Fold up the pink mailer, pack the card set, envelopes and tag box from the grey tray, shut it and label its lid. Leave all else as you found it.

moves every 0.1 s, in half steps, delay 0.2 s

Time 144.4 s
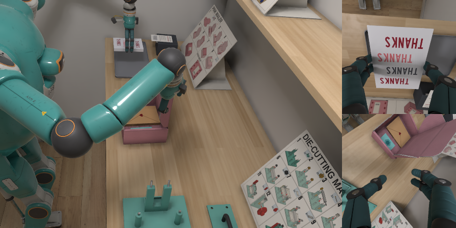C538 R519653465511586550540450577053t500464645i512535647m488534646e462634392 L470694624500600501483499599102t500559646i512440647m488440647e397620636

L501498390
L499500389497498499500e540498484
L499500389
L499500389498498501500
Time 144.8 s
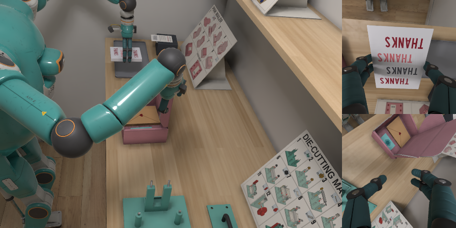C538 R519653465511586550540450577053t500464645i512535647m488534646e462634392 L470694603500600501482499598102t500559646i512440647m488440647e404621634

L501502390
L507502391
L511504390500498500500e573508454
L514506390e578508444
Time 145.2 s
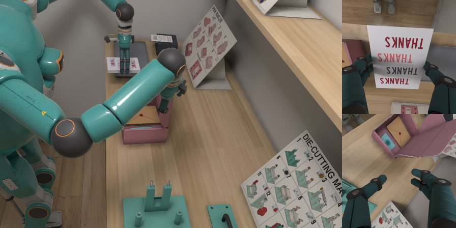C538 R519653465511586550540450577053t500464645i512535647m488534646e462634392 L470694576500600500481500598102t500559646i512440647m488440647e416622629

L518510393498498501500e575512436
L523510392e572514428
L525508395e567514424
L528512400e560516422
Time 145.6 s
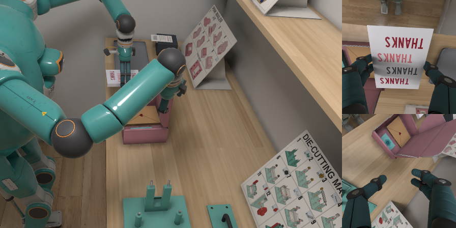C538 R519653465511586550540450577053t500464645i512535647m488534646e462634392 L473696552499600500479500598102t500559646i512440647m488440647e433624617

L538510415499498498500e551514426
L554508434e540512431
L564512451e533516436
L573506462e529512436
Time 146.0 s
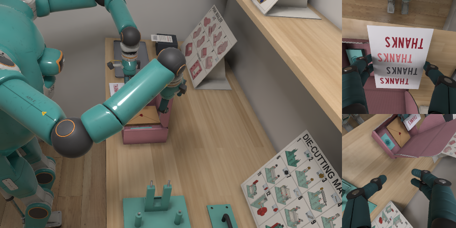C538 R519653465511586550540450577053t500464645i512535647m488534646e462634392 L481698532500600500478500598102t500559646i512440647m488440647e446627600

L559506473
L528504488
L506500498499500498500
hold
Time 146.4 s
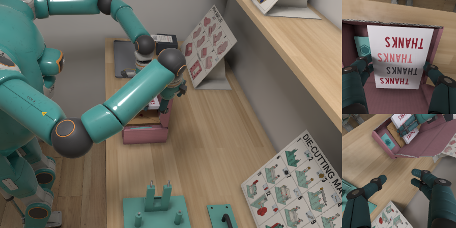C538 R519653465511586550540450577053t500464645i512535647m488534646e462634392 L494700525499600500478500598102t500559646i512440647m488440647e452630586

hold
hold
L503526501
L503554501
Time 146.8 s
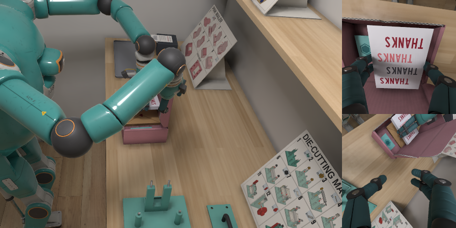C538 R519653465511586550540450577053t500464645i512535647m488534646e462634392 L494700525500600500478500598102t500559646i512440647m488440647e452630586

L501564502
L503558501
L503548501
L503536501
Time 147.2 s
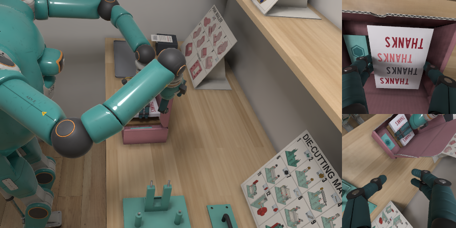C538 R519653465511586550540450577053t500464645i512535647m488534646e462634392 L495711525500600500478500598102t500559646i512440647m488440647e453636585

L503518501
hold
hold
hold
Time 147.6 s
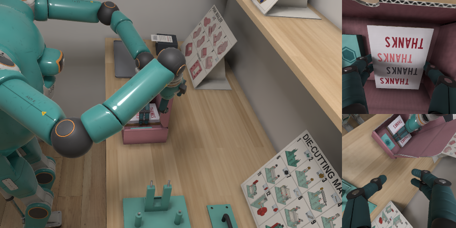C538 R519653465511586550540450577053t500464645i512535647m488534646e462634392 L495717525500600500478500598102t500559646i512440647m488440647e453640584

L500502500t500489501i500509501m500509501
L500504500t500500501i500500501m500500501
Lt500501500i500498500m500498500
Lt500502500i500497500m500497500
Lt500503500i500497500m500497500
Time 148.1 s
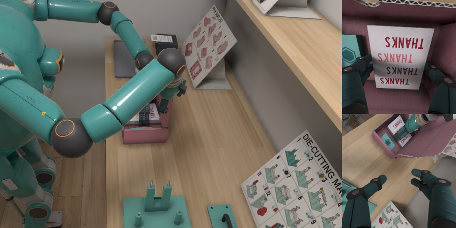C538 R519653465511586550540450577053t500464645i512535647m488534646e462634392 L495717525500600500478500598105t500561646i512439647m488439647e453640584

Lt500503500i500497500m500497500
Lt500503500i500499500m500499500
Lt500503500i500499500
Lm500499500
hold
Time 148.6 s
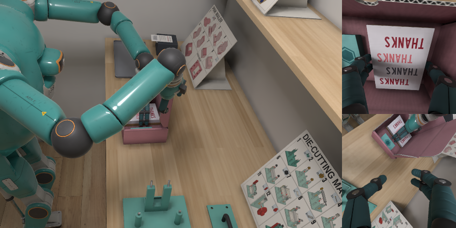C538 R519653465511586550540450577053t500464645i512535647m488534646e462634392 L495717525500600500478500598114t500566646i512435647m488435647e453641584

L500484500
L500456500e502468503
L500424500
L498406501
L498420501
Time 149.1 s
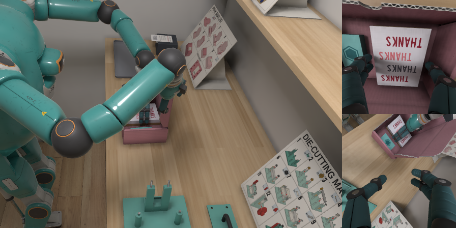C538 R519653465511586550540450577053t500464645i512535647m488534646e462634392 L495713525500600500478500598116t500567646i512434647m488434647e453638585

L500460500
hold
hold
hold
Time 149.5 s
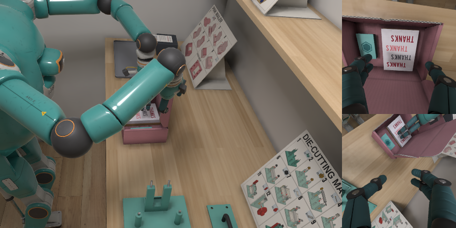C538 R519653465511586550540450577053t500464645i512535647m488534646e462634392 L495698525500600500478500598116t500567646i512434647m488434647e452629586

R501500509t500497500i500503500m500504500 L459486511t500491500i500507500m500507500
R505502518 L421472526498498501500t500487500i500511500m500510500e473474560
R508502522 L426462541492490498500i500511499m500510499e461470578
R508500522500498500500 L453458552485482496500t500494499i500511499m500510499
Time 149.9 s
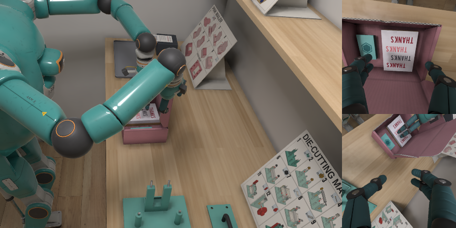C538 R520653466511586550540450577054t500464645i512535647m488535646e462635392 L492697526500600500478500598112t500565646i512436647m488436647e452629588

R508502522 L476454560481476496500t500496500i500511500m500511500
R509502520 L489450566478474496500t500496500i500513500m500512500
R509502520498500501500 L495448567477472494500t500494500i500512500m500512500
R508502522 L498448567477472494500t500492500i500505500m500505500
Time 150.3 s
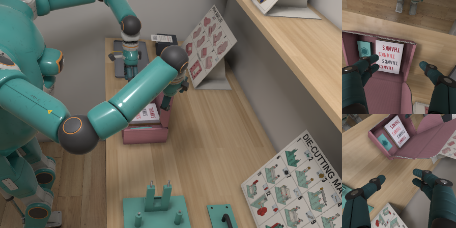C538 R521653471510586550539450577059t500462645i512537647m488537646e465635396 L481688536504599490467510594086t500554646i512451646m488450647e441623606

R508500522501498502500 L503448564477472494500t500491500i500504500m500505500
R508502522 L509452559477472494500t500491500
R508502522 L529452546479476495500t500501500i500503500e454486529
R508502519 L553452534481478496500t500493499i500509499m500509499e482488510
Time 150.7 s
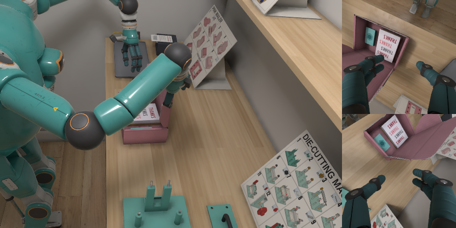C538 R523654474509586550539451578059t500461645i512537647m488538646e468635400 L480678549511597477451526583070t500547646i512460646m488459647e426621622

R508502519 L575452521482480495500t500498500i500502500m500502500
R509506520498500501500 L590456513485480496500t500489499i500505500m500506500
R509500520 L599452509487482495500t500499500i500496500m500497500
R508500519 L592458507487484495500t500501500i500496500
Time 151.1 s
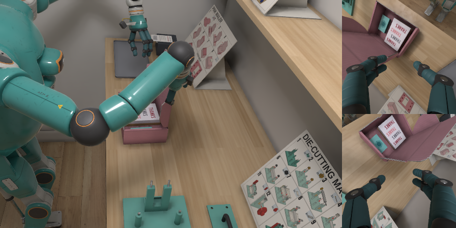C538 R524654479508586550539451578059t500461645i512537647m488538646e470636404 L491666558521591463437541566056t500539645i512467646m488466646e421619625

R504502512 L556474503491488497500m500496500
L518492502
hold
hold
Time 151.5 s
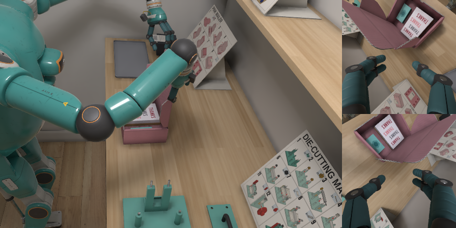C538 R526654483508586550539451578059t500461645i512537647m488538646e472635408 L509658559527587458431548555057t500538645i512463646m488463646e429620619

L500500500
hold
R498500511500498500500 L503500486
R491502533 L505502465e514494485
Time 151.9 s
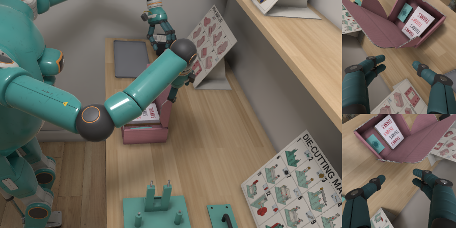C538 R526654483508586550539451578059t500461645i512537647m488538646e472635408 L509657559528586458431548554058t500538645i512463646m488463646e429620619

R488504550 L507504451e520492479
R487504555502500499500 L510502447501500497500
R486502551 L509504450
R487502545 L507502454
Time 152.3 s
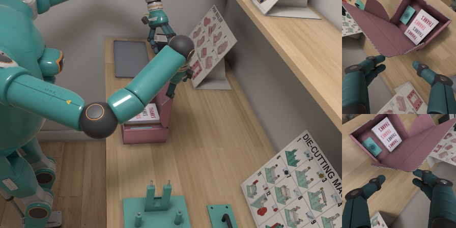C538 R524655489508586550538451579059t500461645i512537647m488538646e473636411 L510658553528586458431549554058t500538645i512463646m488463646e431619617

R489500544 L506500457
R491500543 L509500460
R487500531501496494500 L502500467501504494500
R480502509506492484500 L486502480501510484500
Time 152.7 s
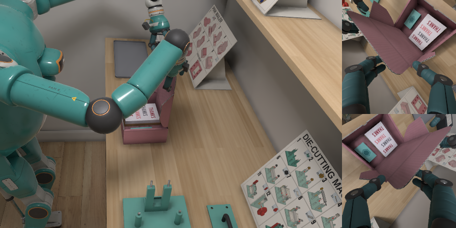C538 R522655501508586550538451578059t500461645i512537647m488538646e475636417 L512658541529586459432549554058t500538645i512463646m488463646e436619611

R471502496508488477500 L474502491503512476500
R468502493509486474500 L467502494503514473500
R469502494509484474500 L468502493503514473500
R471504493507486475500e478512454 L471504493503514473500e469498529
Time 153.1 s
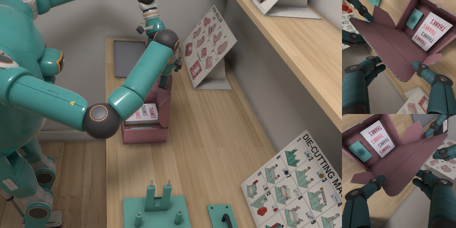C538 R517655503515583554526444578059t500461645i512538647m488538646e474639414 L509659537537583458443556560058t500538645i512463646m488463646e435619613

R471504493507486475500 L471504493503514473500
R470504492507486475500 L468504493503514473500
R467508491506484474500 L465510492505514475500
R465512492506484474500 L465514492507516475500
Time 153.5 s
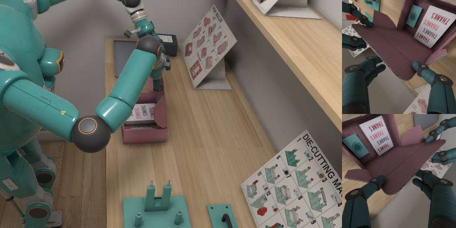C538 R511656502524575561506436577059t500461645i512538647m488538646e470642404 L503659536549575455462564566059t500539645i512462646m488463646e429619619

R465516492505484475500 L465518492507516475500
R464518491505484475500 L463520492507516475500i500500501
R467520491503484473500 L465522492510516476500
R470522492502484474500i500498499 L469524494510516476500
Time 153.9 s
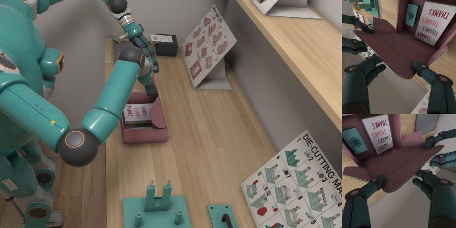C538 R503659500531568567485434574060t500461645i512539647m488538646e464646396 L496662534557567453482566573059t500539645i512461646m488463646e423622624

R478522493499486474500 L477524494510514476500i500502500
R485520496501488473500i500497499 L482522495512512475500i500503500
R488518496502490472500i500496500 L488520496512508475500i500504500
R491516497504494471500i500496500 L492518498511506473500i500505500
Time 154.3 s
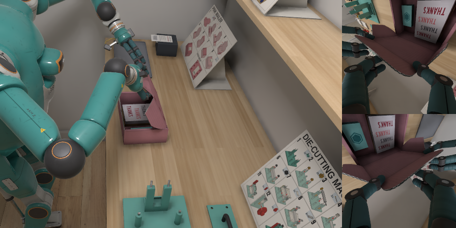C538 R498663499535561571467437571061t500461645i512540646m488538646e457649389 L490665533563560451500563577060t500539645i512460647m488463646e419626628

R495508496499498484500i500496500 L496510501510502486500
R497500495487500506500 L496504505510500510500i500506499
R498496494479500522500i500496500 L497500507512498528500
R500498493477502526500i500496500 L497500507511496534500e519442482
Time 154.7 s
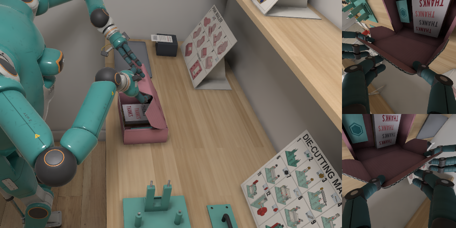C538 R496665498542555572454444569060t500461645i512539646m488538646e453653385 L488668532569554452512556582060t500539645i512460647m488463646e417631629

R500498493477502526500 L496500508509498535500i500507499
R499496491477502526500 L494498509511498534500i500508499
R500496483482502523500 L493498517509498528500
R504500468489500515500 L490500531505500518500i500508499
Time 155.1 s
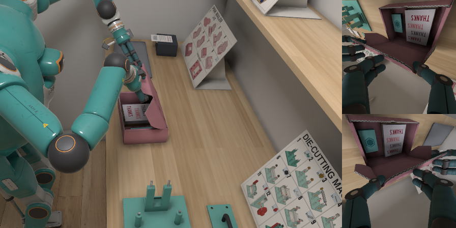C538 R496665496531573561465449579059t500461645i512537647m488538646e459645390 L487668534554573458497551586060t500539645i512460647m488463646e421620626

R509502453495500506500i500498500 L489502547503500508500i500508499
R511502446 L487504555i500508499
R509502457 L489504544i500508500
R505502479i500498500 L496504522
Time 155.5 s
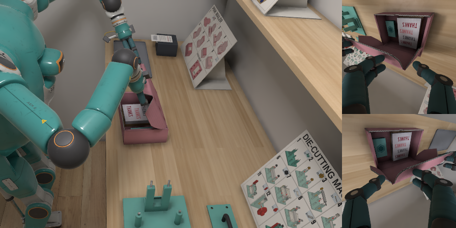C538 R497665488524580555470452583059t500461645i512537647m488538646e459641390 L485668542546580461491548587059t500539645i512462646m488463646e418617627

hold
hold
hold
R498510497501498502500t500496500i500503500m500504500 L497512502501500502500t500504500i500503500m500495500
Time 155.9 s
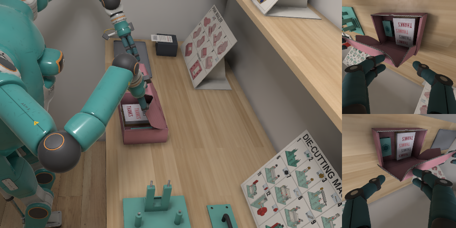C538 R498665484524580555470452583059t500461645i512537647m488538646e456640386 L483668546546580460491548587059t500539645i512462647m488463646e413617630

R495520493t500488500i500514500m500513500 L492522503499500503500t500513500i500493500m500487500
R494524492501498504500t500481500i500524499m500520500 L491528504497502502500t500519500i500482500m500480500
R494524495501496504500t500481500i500526499m500520500 L490528502497502502500t500519500i500476500m500480500
R497524495503496505500i500514499 L491530501497502502500i500479499
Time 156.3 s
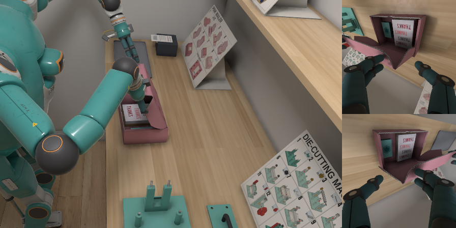C538 R497668483523580556470451582068t500457646i512541647m488542646e455641385 L483670546545580460491549587067t500543646i512460647m488458647e413617630

R498524494505496507500t500493500i500504500 L494530502495504503500t500507500i500486499
R498526494505496507500 L497528502495504503500i500493499
R499528496505496507500i500497501 L499528503495504503500i500499500
R499528496503496508500 L501528502493504505500i500503501
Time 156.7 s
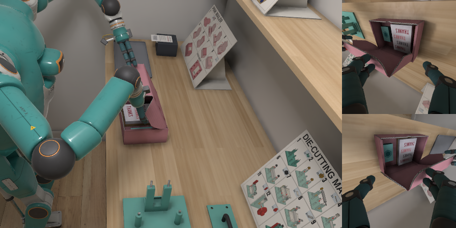C538 R496673482518579559470448580109t500438646i512565646m488561647e453644383 L481676547541579455491552585111t500563646i512430646m488438647e411620631

R502526496506494508500i500495501 L501526502492506503500i500505501
R510508500512492506500i500494501 L509510503487508502500i500506501
R518492505519490506500e499512503 L518494505482510498500i500506501m500504501
R523482506522488507500i500495501 L523484506478512496500i500506501
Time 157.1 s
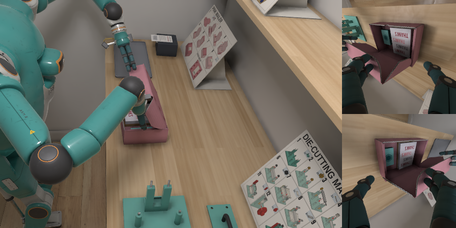C538 R496678482510577563470442576110t500436646i512564646m488564646e451647383 L480681547538577449493558581113t500564646i512432646m488435646e410624632

R523482506523488506500 L526482506477512494500i500506501m500504501
R523482508523488506500 L526482506477512494500i500507501m500502500
R521482510522490507500 L525482505479512495500i500507501m500499500e501526502
R513488515513494505500 L520488494486506497500m500499500
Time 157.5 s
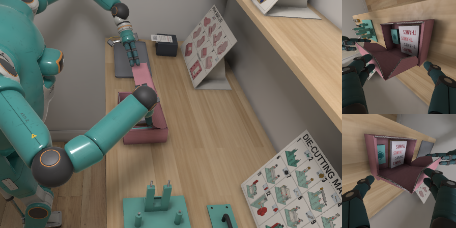C538 R500675483502567574467431564109t500436646i512561647m488563646e452651384 L484678547534568435500569572110t500564646i512434646m488438647e408628634

R502496520i500501500 L514494481i500506501
R497500524500502500500i500502500 L511498473
R498500526501504502500 L509500472500498500500i500503501
R498500526 L509500472498498501500
